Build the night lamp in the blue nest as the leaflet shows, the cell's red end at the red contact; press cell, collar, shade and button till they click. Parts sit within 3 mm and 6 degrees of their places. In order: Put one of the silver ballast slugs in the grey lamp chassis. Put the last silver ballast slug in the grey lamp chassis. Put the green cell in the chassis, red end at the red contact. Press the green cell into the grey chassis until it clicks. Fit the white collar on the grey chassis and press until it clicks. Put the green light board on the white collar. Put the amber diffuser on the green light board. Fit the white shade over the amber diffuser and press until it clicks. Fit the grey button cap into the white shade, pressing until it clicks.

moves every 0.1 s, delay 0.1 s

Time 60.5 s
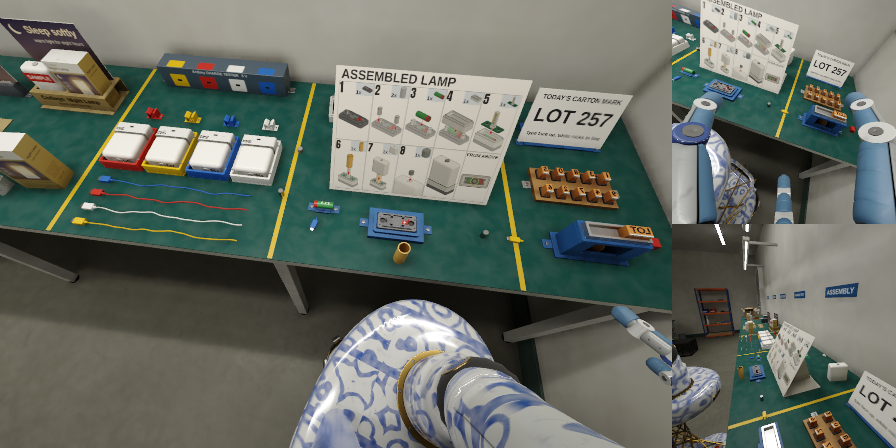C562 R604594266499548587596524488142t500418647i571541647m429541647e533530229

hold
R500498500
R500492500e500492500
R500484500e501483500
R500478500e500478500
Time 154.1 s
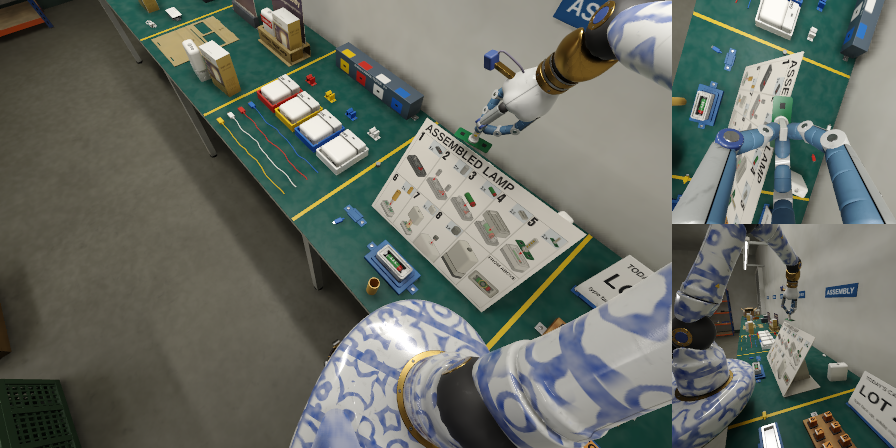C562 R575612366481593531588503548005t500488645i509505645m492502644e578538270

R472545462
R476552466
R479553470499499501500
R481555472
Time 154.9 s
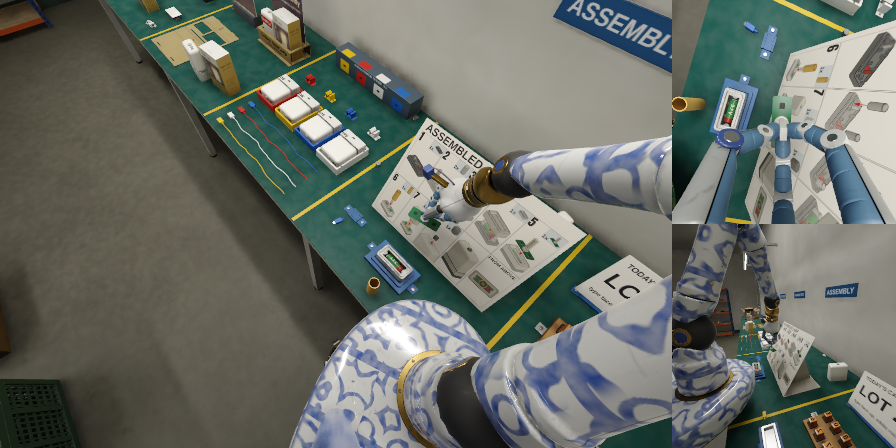C562 R556654340478593529588506548005t500488645i510504645m492503644e574535266

R494520490
R497510495
R499503499t500509495i497495497m500497499
hold
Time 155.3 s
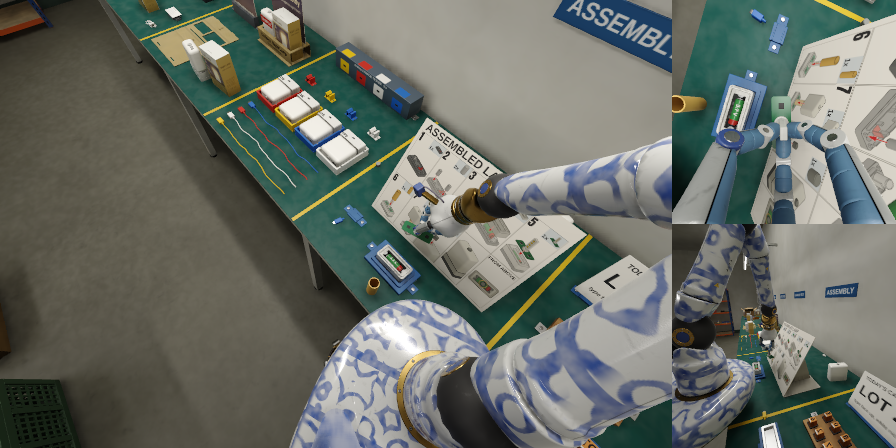C562 R554661337478593528588506548005t500488645i510504645m493503644e577537271

hold
B496501500
B485504500
B472508501
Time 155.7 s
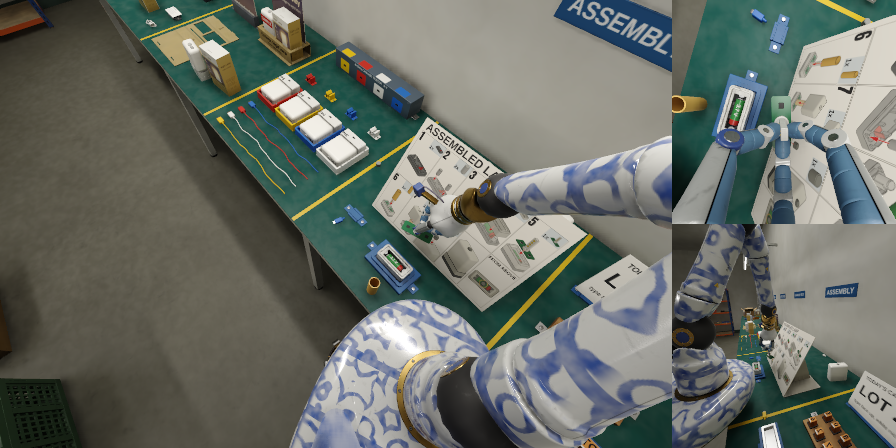C562 R554661336478594528588506548005t500488645i510505645m492503645e576537271

B463511501
B460512501
Ri496493497m501498499 B467510501
B479506501
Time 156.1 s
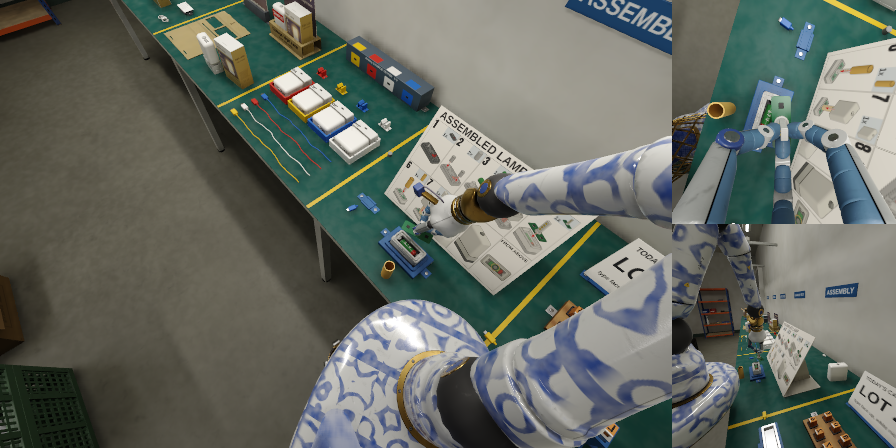C562 R554661337479594528588506548005t500488645i510505645m491503645e578537273

hold
hold
hold
Rm502499500
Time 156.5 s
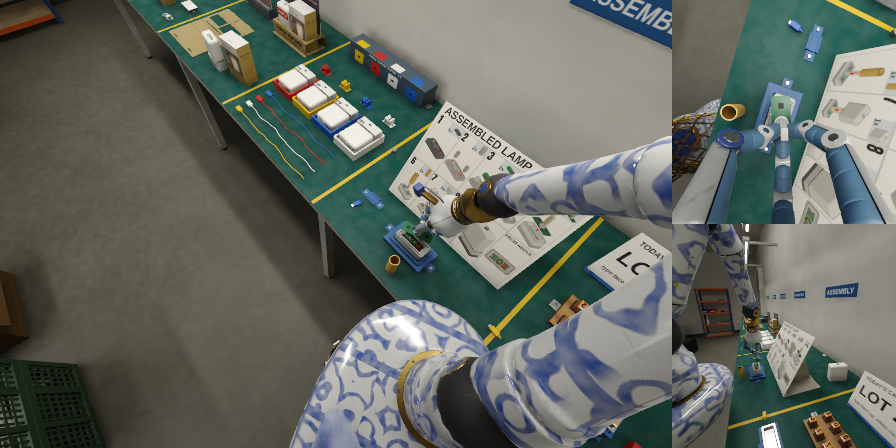C562 R554661337478594528588506548005t500488645i510505645m491503645e576537271

hold
hold
R501509501
R501517501
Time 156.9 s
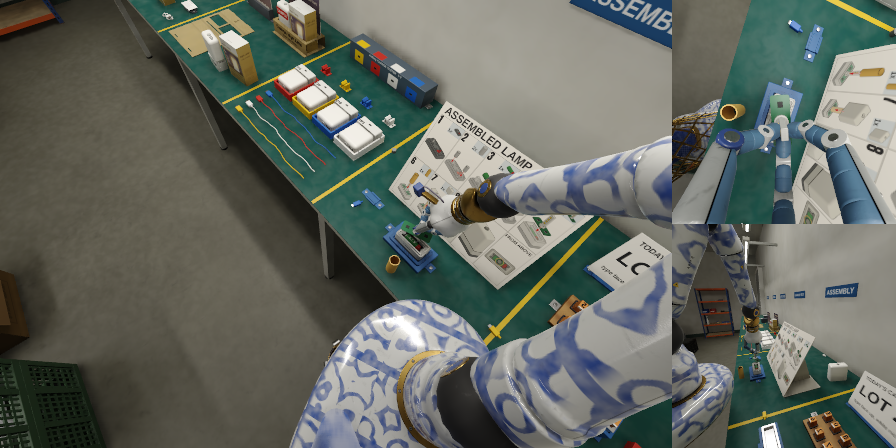C562 R554661337479594528588506548005t500489645i510505645m492504645e576537271

R501519501
R500515500500501500500
R500508499
R500502500500500500500
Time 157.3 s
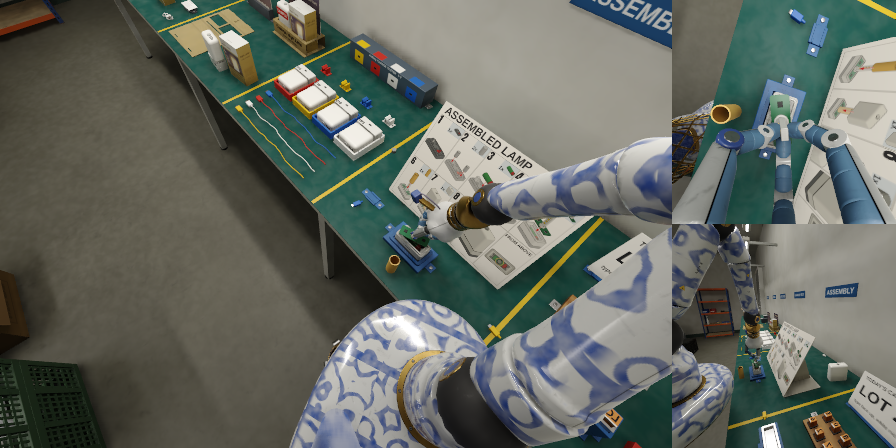C562 R555668337478593528588506547005t500489645i510505645m492504645e579541277

R500500500
hold
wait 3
R500500500500502500500
R500500499500505500500
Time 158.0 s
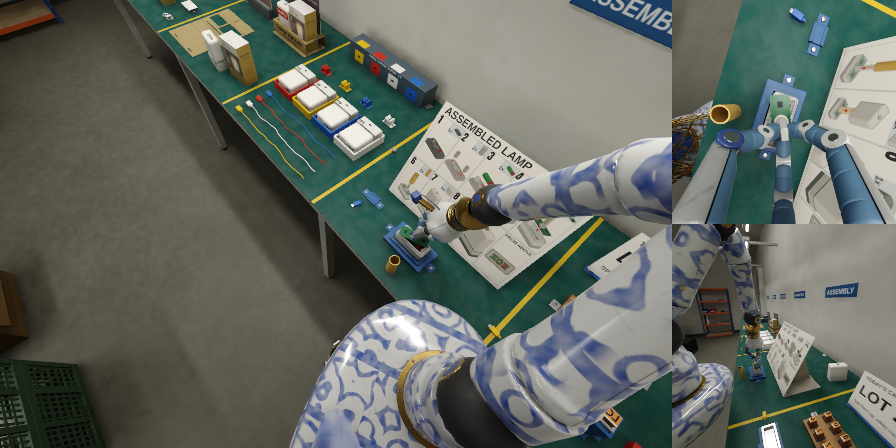C562 R555669337478593528588506547005t500489645i510505645m492504645e580541278

R499500499499509499500
R499500499498512499500
R499500499498514499500
R499500498498515499500
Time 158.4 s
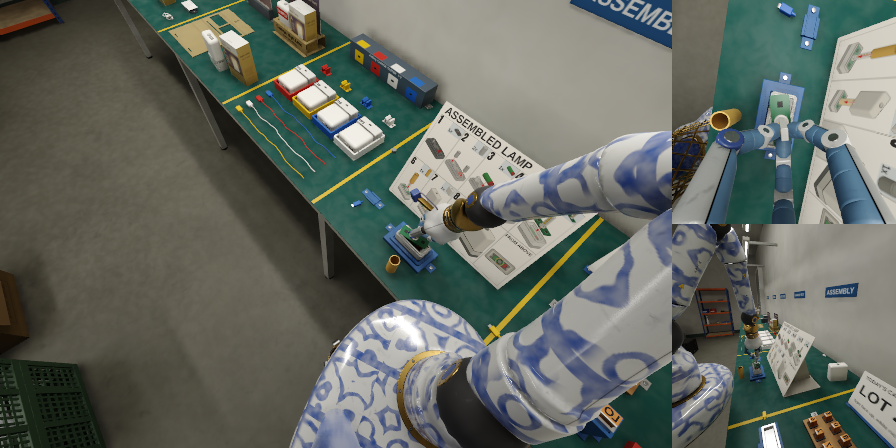C562 R555669337483594529594506534005t500489645i510505645m492504645e575540279

R499500498499514499500
R499500498499512499500
R500500499499509499500
R499500499499506499500
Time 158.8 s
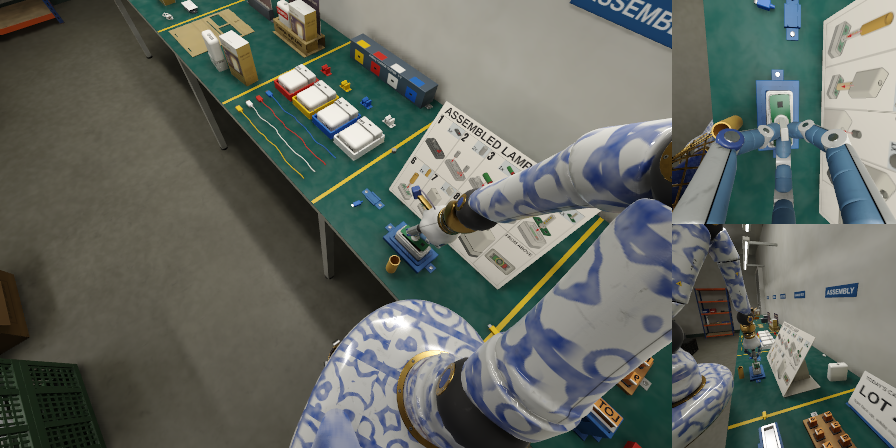C562 R554669336490595531599506515005t500489645i510505645m492504645e566538280

hold
hold
Ri495493496m501499499
hold
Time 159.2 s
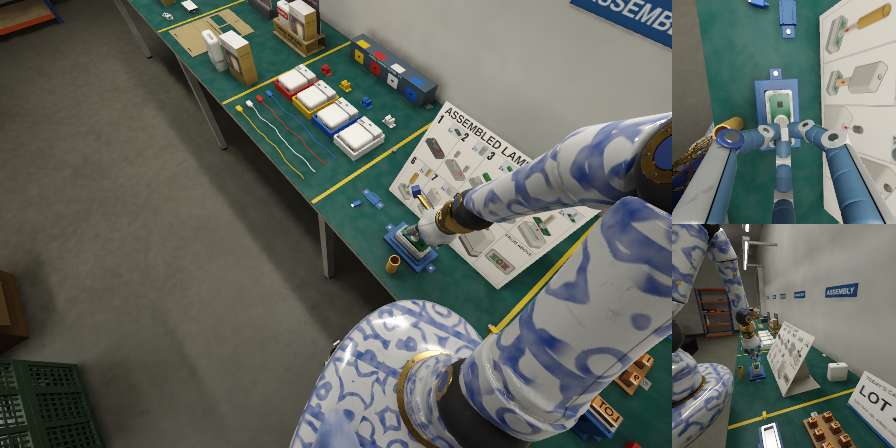C562 R554669336492595530599505511005t500489645i510505645m492504645e563537281

hold
hold
hold
R500501501499501500500
R500502502498500500500
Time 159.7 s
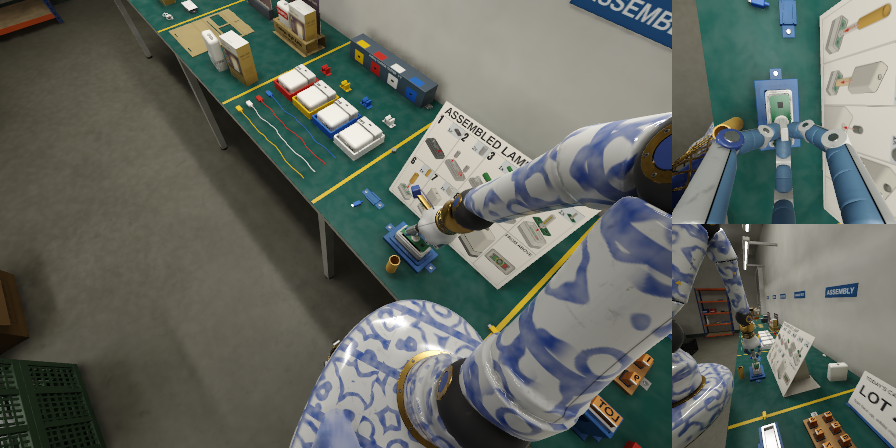C562 R554669336492595530599505511005t500489645i510505645m492504645e563537281

R499503502497500500500
R499504501
R499505500
R500505500
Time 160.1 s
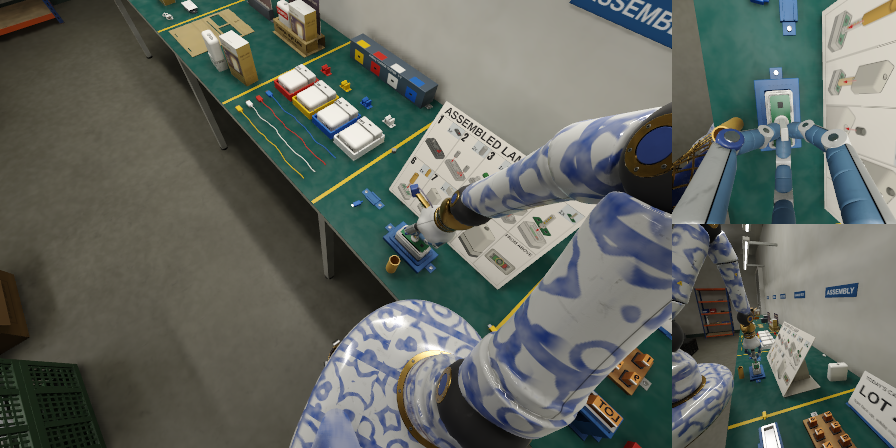C562 R554670337492596527599506511005t500489645i510505645m492504645e562538283

R501505500
R500505500
hold
R500501500
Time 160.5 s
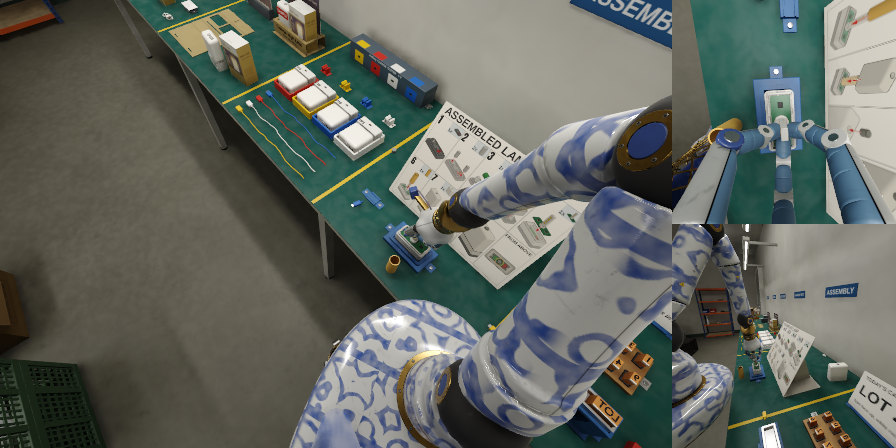C562 R554673337492596527599505511005t500489645i510505645m492504645e563539285

Ri493492495m502499499
Rt501508496i494493496m501499500
Ri493492495m502499499
Rt501510495i492491494m503498498
Ri491490493m505497497
hold
Rm504497498
Rt500505497i495495497m502499499
Rt500501500i500500501m500501500
Rt500499500i501500500m499501500
Rt500498500i502501500m498501500
Rt500498500m498501500
Rt500497500i502501500m497501500
Rt500494500i506503500m493504501
Rt500494501i505503501m492504502
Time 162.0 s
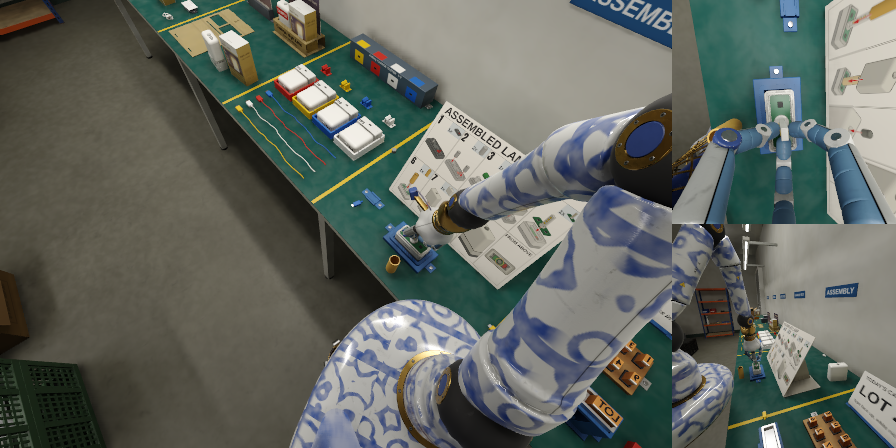C562 R554673337492596527599506511010t500486645i512507645m490505645e563540285

Rt500495501i505503501m493504502
Rm496503501
hold
hold
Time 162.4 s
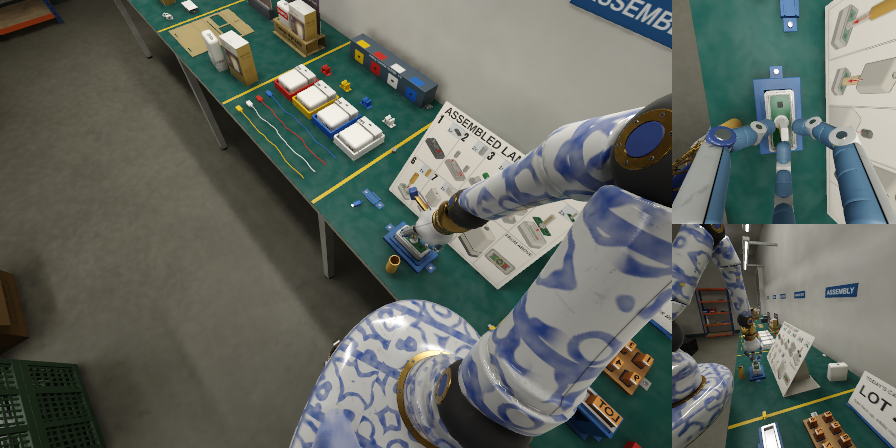C562 R554673337492596527599505511024t500480646i518510646m483509646e563540285

hold
R500490499t500494500i505503500m495503500
R498481498499498499500t500492500i506504500m494504500
R491481492497492497500
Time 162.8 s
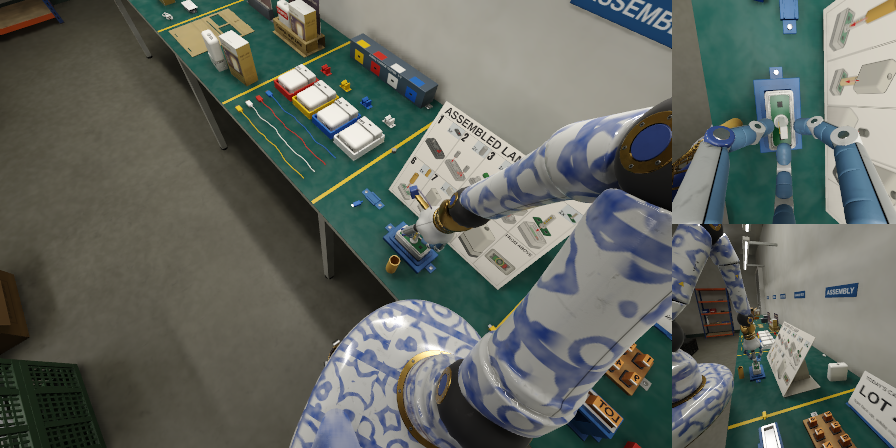C562 R554670336492596527599505511030t500477646i520511646m480511646e562539284

R484486487494485494500t500497500
R477493481490476492500
R473499477487469491500m499500500
R474505478487470492500
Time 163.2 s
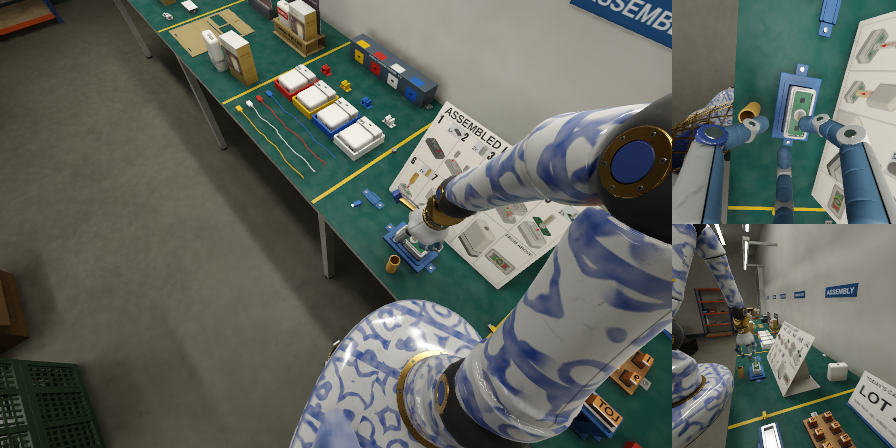C562 R546666330495599515593499537040t500472646i524514646m476514646e553535278

R478509481488476495500
R486513488492485498500
R494514494496493499500e501508515
R498509498e502505509
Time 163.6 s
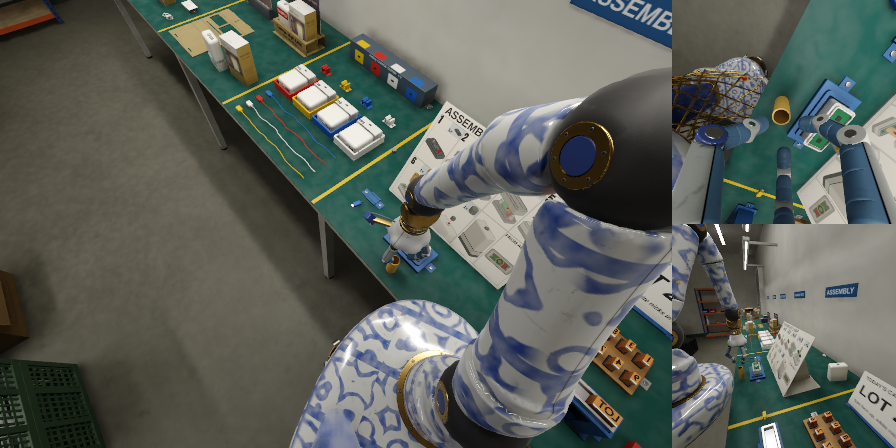C562 R538670322500600500577500564040t500472646i524514646m476514646e548536283

hold
hold
hold
hold
hold
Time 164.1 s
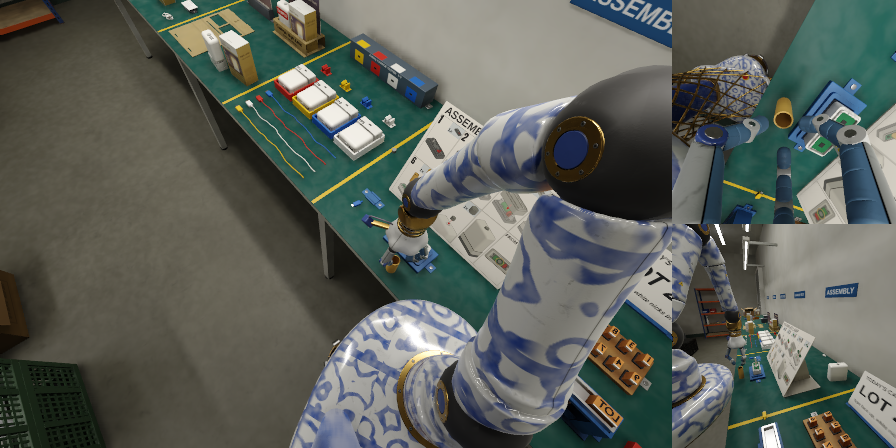C562 R538671322500600500577500564040t500472646i524514646m476514646e548538285

hold
R500506499
R500513499
R499519499
R499522499501500500500
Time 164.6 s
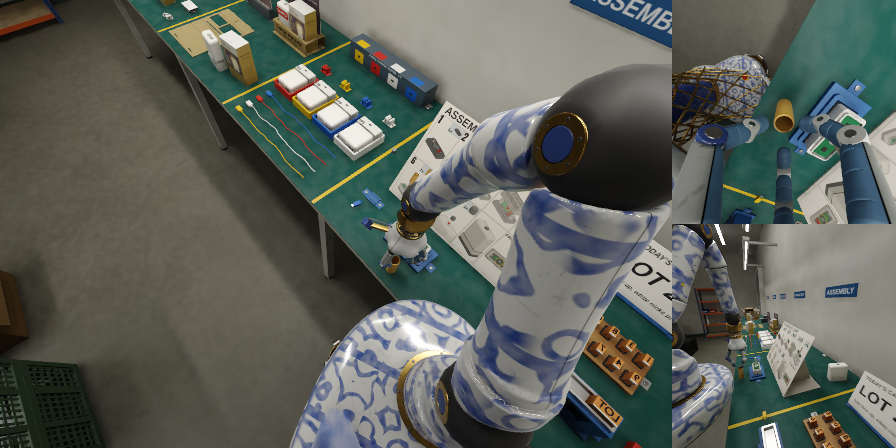C562 R538675322500600500577500564040t500472646i524514646m476514646e548539287

R500520499
R500514499
R500507500
hold
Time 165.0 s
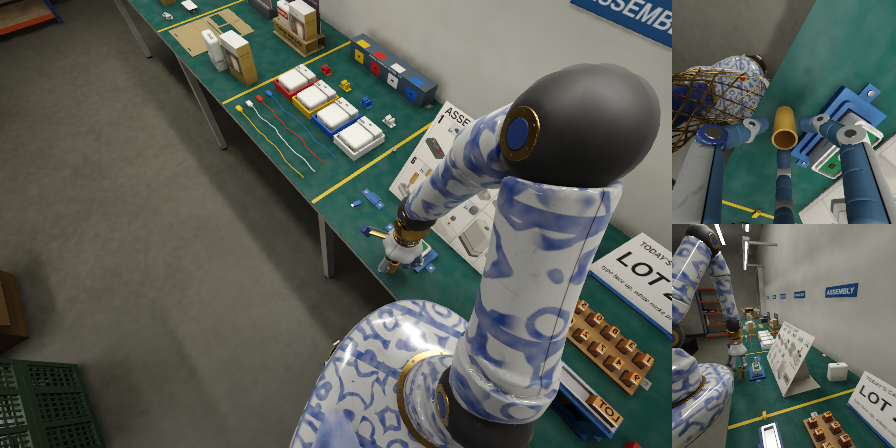C562 R538682322500600500577500564040t500472646i524514646m476514646e546544294

hold
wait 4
Rt500504500i496498500m504498500
hold
Rt500504500m504498500
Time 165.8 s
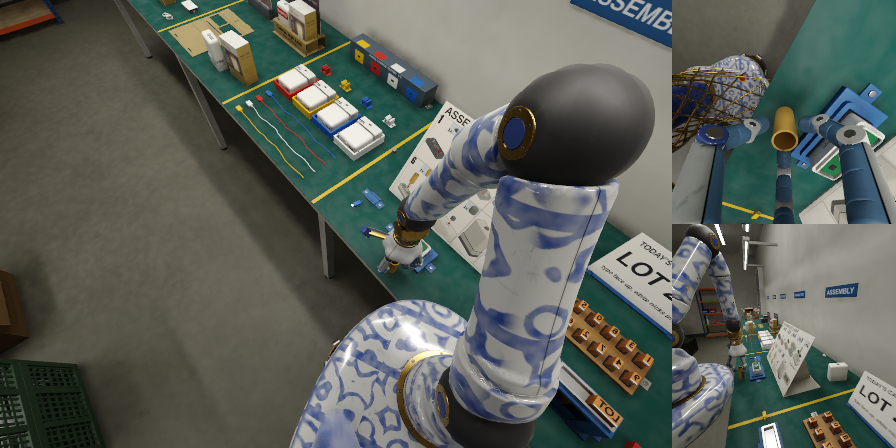C562 R538683322500600500577500564037t500474646i523513646m477513646e545544295

Rt500504500i496498500m504498500
Rt500504500i496498500m504498500
Rt500504500m504498500
Rt500504500i496498500m504497500
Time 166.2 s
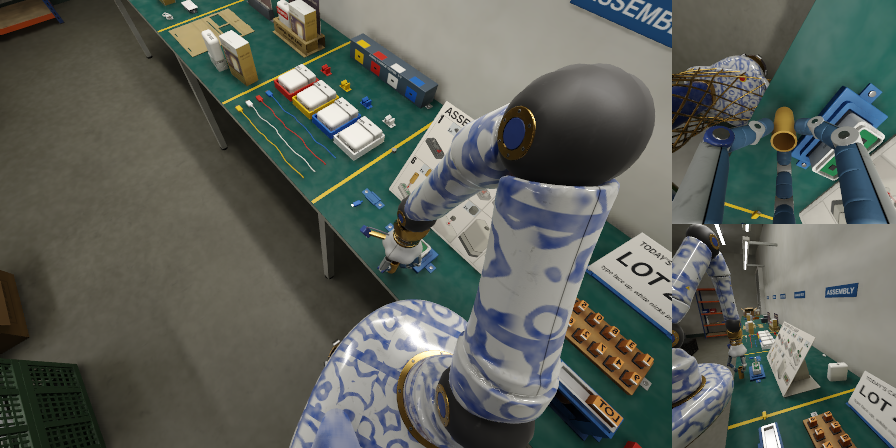C562 R538683322500600500577500564027t500478646i519511646m481511647e545544295

Rt500501499i499499499m502499499
Rt500504498i495496497m506497497
Rt500507497i491494495m510494495
Rt500508497i489494495m511494495
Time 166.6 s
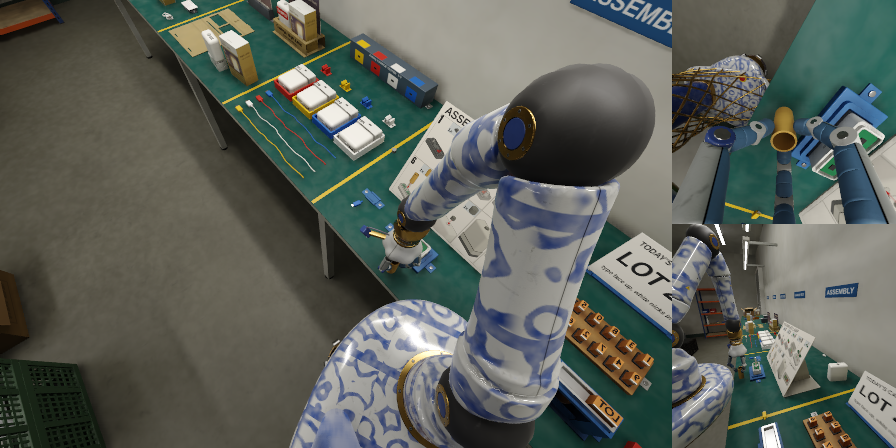C562 R538683322500600500577500564025t500479646i518510646m483510646e545544295

Rm510494495
Rt500508497
hold
Ri491494496
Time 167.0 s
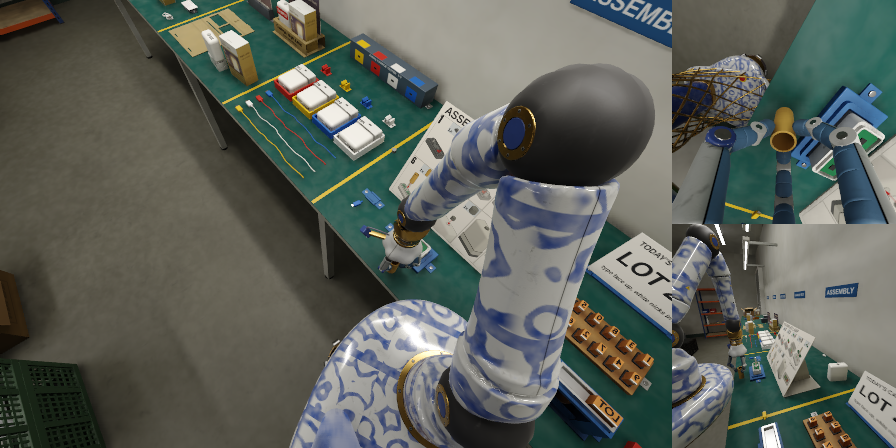C562 R538683322500600500577500564023t500480646i517510646m483509646e545544295

R500494500
R500485500
R503474503
R508462509
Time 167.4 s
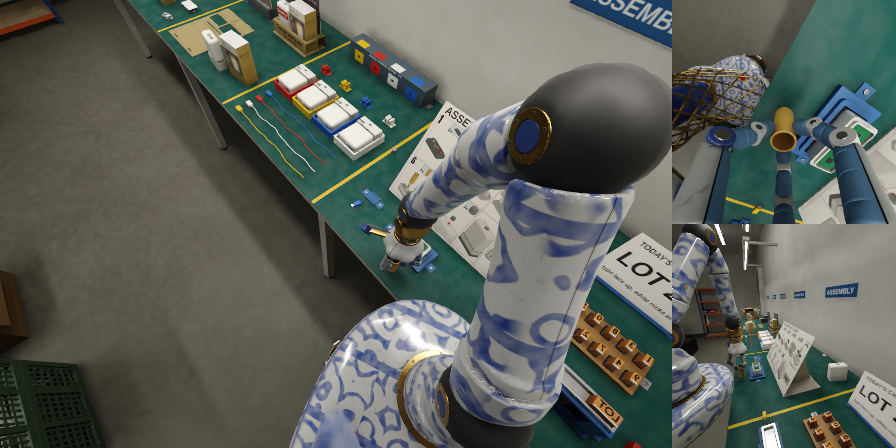C562 R538678322500600501577499564023t500480646i517510646m483509646e546542292

R515456516499500500500
R521455522
R524458525499500501500
R523464525499500501500
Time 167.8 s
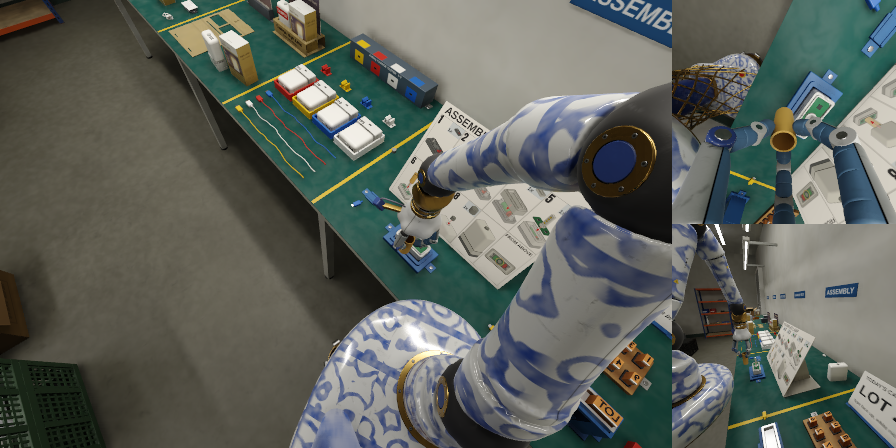C562 R543662328500600500577500564023t500480646i517510646m483509646e551535280

R520474521
R515487516499500500500
R510499511
R505508506
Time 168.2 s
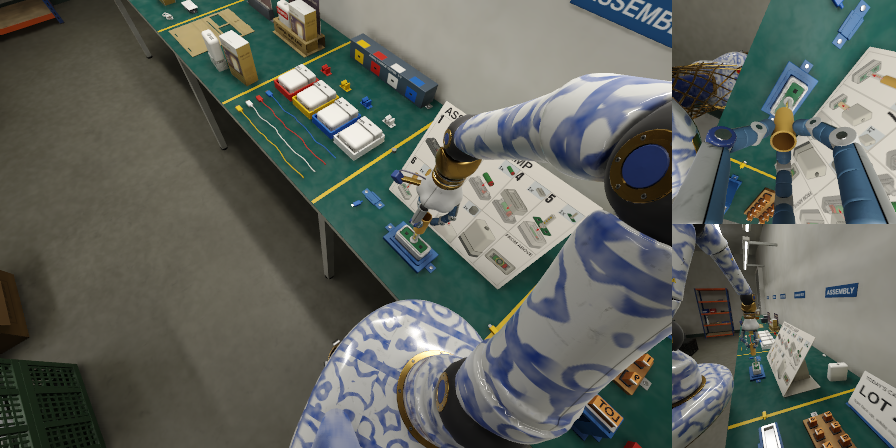C562 R552651337499600499576502564023t500480646i517510646m483509646e554534277

R502509502
R501505500
hold
hold
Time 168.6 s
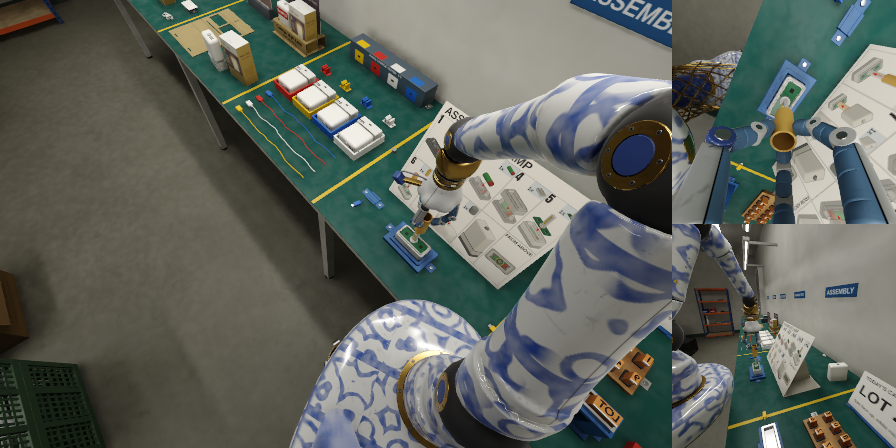C562 R553654338499600499577502564023t500480646i517510646m483509646e555536280

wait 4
R500508500
R500516500501500501500m510496496
R499524501
R499527500500500501500
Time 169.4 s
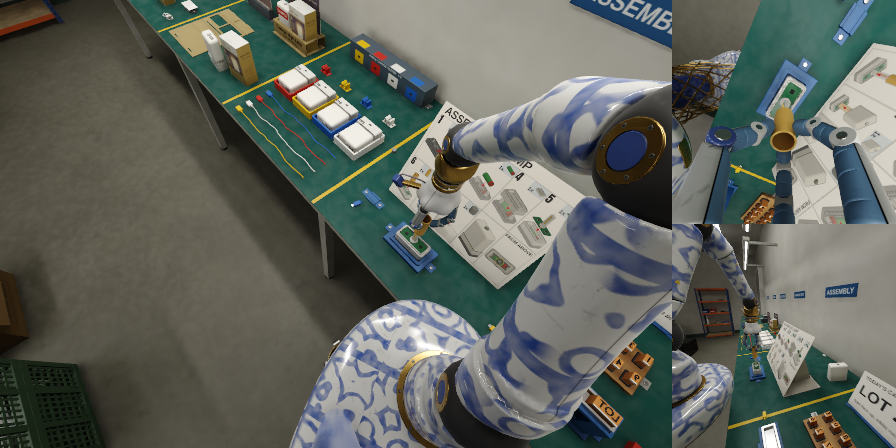C562 R553657338499600499577502564023t500480646i517510646m483510646e556537282

R500524500
R500517500
R500509499
hold
